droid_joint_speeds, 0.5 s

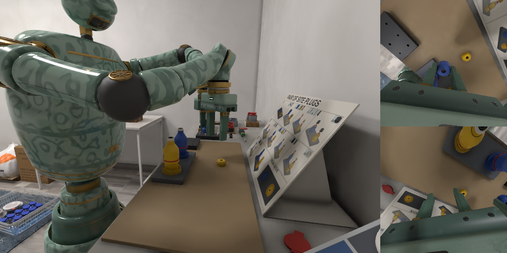R joints 85 14 -64 81 125 -141 -106, 546 -66 156, -1 0 -100, -65 76 0, 47. L joints 121 24 -120 100 129 -79 129, 495 105 132, 1 -1 -100, 63 -78 1, 32. Torso joints 272. Camera 572 -614 303, -19 96 -22, 98 19 -1

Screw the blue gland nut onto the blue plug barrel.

[-0.24, -0.11, 0.19, -0.15, -0.36, 0.00, -0.94, 0.57, 0.26, -0.08, 0.13, 0.51, 0.11, 0.02, 0.24, 1.00, -0.001]
